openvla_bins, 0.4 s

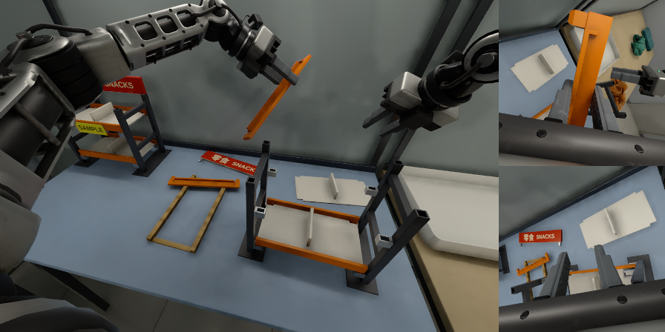R 288 -89 453, -18 26 95, 90 43 5, 34. L 95 -203 484, 81 46 36, 40 2 -92, 26. Base. Head 24 39. Camera 545, 0 -77 -63

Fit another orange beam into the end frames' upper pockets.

91 104 140 167 95 110 79 191 136 151 113 120 72 36 128 128 128 128 128
